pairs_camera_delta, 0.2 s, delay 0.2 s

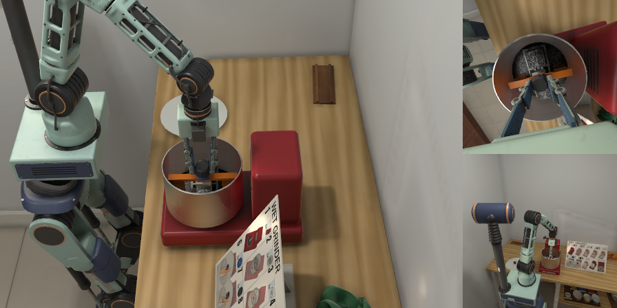R -73 28 1757, 2 71 71, 100 -4 1, 36. Base. Camera 1453, -3 -71 -71

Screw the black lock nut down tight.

position x=+1 y=+0 z=+0 rotation rx=+0.6 ry=+25.7 rz=+25.5 grip=-36 | base forward=+0 left=+0 turn_left=+0.0
